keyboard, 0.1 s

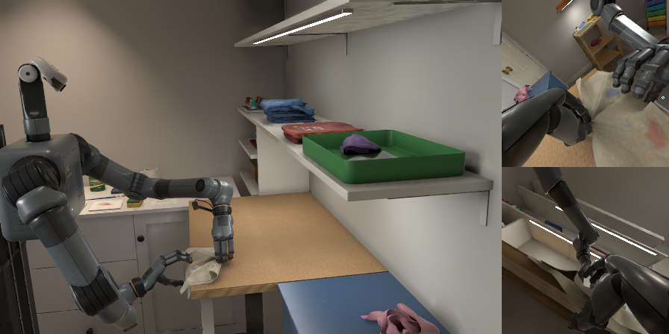R -247 646 1381, 86 31 40, 29 -95 12, 72, tips 17 3 124, 28 91 124, 6 91 124, -17 91 121. L -124 614 1400, 0 100 0, -14 0 99, 0, tips 18 -45 121, 25 -60 123, 6 -53 126, -13 -53 121. Base. Camera 1463, -1 22 98, 100 4 0

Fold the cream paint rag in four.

R> x1 L> d2
